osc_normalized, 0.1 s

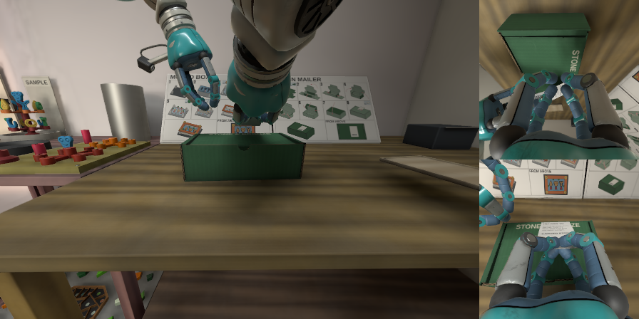R 480 -25 124, 92 -1 -39, -27 -72 -64, 0, tips 0 -6 118, 8 0 118, 0 6 117, -6 0 118. L 528 66 140, 2 -34 -94, 68 70 -24, 12, tips 0 13 123, 12 0 123, 0 -13 123, -13 0 123. Base. Head 0 17. Camera 171 0 126, 96 0 -30, 0 -100 0

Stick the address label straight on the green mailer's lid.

[-0.008, 0.014, -0.055, 0.000, 0.000, 0.000, 1.00, 0.000, 0.000, 0.000, 0.000, 0.000, 0.000, 0.000, 0.000, 0.000, 0.000, 0.000, 0.000, 0.000, 0.000, 0.000, 0.000, 0.000, 0.000, 0.80, 0.000, 0.000, 0.000, 0.000, 0.000, 0.000, 0.000, 0.000, 0.000, 0.000, 0.000, 0.000, 0.000, 0.000, 0.000, 0.000, 0.000]
